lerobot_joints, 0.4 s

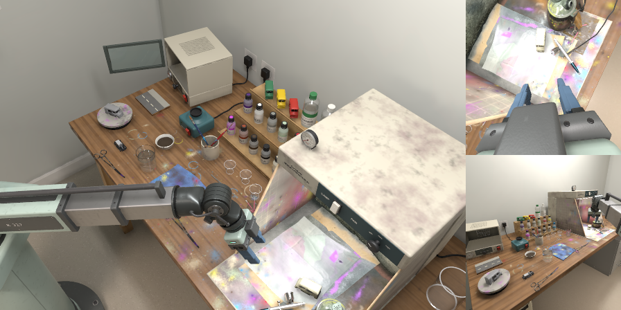R joints -2 100 119 119 -6 -72 13, 880 10 944, 48 -9 -87, -18 -98 0, 55. Camera 872 -554 1957, -7 66 -74, 99 11 0
{"j1.pos": -2.3, "j2.pos": 100.5, "j3.pos": 118.7, "j4.pos": 118.7, "j5.pos": -6.3, "j6.pos": -71.7, "j7.pos": 12.8, "grip.pos": 59}

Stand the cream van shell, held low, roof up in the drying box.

{"j1.pos": -1.1, "j2.pos": 96.0, "j3.pos": 150.0, "j4.pos": 150.0, "j5.pos": -7.2, "j6.pos": -64.3, "j7.pos": 13.4, "grip.pos": 59}
